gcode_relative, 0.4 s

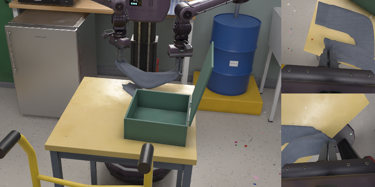R 301 -88 137, -1 0 -100, -67 -74 1, 2. L 375 211 137, 0 -1 -100, 28 -96 1, 4. Base. Camera 1895 172 862, -86 -8 -50, -11 99 3

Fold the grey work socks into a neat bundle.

T1 G91 G1 X0.0 Y0.0 Z0.0 A0.0 B0.0 C0.0 S0.0
T2 G91 G1 X0.0 Y0.0 Z0.0 A0.0 B0.0 C0.0 S0.0
M100 (base) 24.2 75.9 -6.3
